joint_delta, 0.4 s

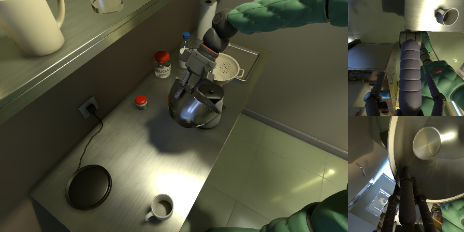R joints 47 0 27 81 28 59 -11, 465 -496 350, 47 39 -79, -63 -48 -61, 22. L joints -22 37 -3 82 -19 73 29, 568 35 394, 0 0 -100, 0 -100 0, 102. Torso joints 396. Camera 476 -74 822, 2 -58 -82, -100 -4 1

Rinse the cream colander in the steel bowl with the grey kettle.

R522495498499535526467478 L500500500501500500500500
